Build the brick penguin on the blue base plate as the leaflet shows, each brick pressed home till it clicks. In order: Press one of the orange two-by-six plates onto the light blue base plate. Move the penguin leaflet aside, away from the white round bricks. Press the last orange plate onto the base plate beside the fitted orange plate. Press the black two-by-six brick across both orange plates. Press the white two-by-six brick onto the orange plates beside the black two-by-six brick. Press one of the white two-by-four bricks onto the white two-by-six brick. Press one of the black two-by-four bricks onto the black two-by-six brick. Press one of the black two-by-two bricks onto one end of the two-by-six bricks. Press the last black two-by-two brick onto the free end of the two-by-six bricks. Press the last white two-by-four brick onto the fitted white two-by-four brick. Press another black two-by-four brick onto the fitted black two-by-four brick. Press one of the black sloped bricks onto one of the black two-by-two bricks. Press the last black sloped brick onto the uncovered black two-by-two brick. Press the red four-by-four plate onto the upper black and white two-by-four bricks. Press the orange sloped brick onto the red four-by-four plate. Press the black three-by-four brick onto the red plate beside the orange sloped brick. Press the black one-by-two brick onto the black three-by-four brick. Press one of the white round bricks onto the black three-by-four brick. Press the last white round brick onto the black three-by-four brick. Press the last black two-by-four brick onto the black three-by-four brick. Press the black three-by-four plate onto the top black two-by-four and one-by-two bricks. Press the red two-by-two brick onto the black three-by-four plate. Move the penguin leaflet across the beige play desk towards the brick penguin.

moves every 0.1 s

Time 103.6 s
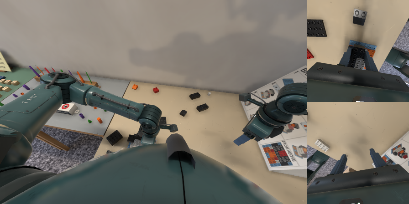C550 R587604296500600500577500564070e636529243 L499628299499600499478499402039e428560318 E510550

hold
hold
L500488500
L503478499
L516479492500501499500
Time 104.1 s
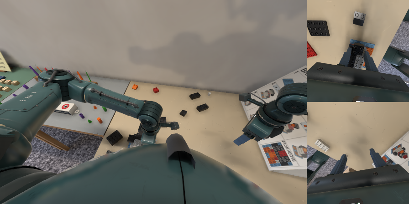C550 R587604296500600500577500564070e636529243 L500623298500600500478500402039e429558319 E510550

L530488483500502499510e534499507
L544497475499504497500e547505505
L552504471499505495500
L555506469499506494500
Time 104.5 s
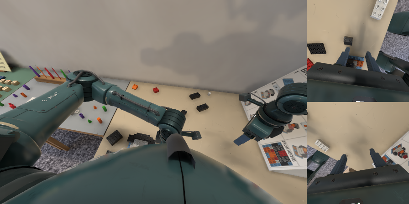C550 R587604296500600500577500564070e636529243 L519622288505600499472500404049e446560321 E510550

L555507469499507494500
L555508469498506494500
L552509471498505495500
L542512477499503496500
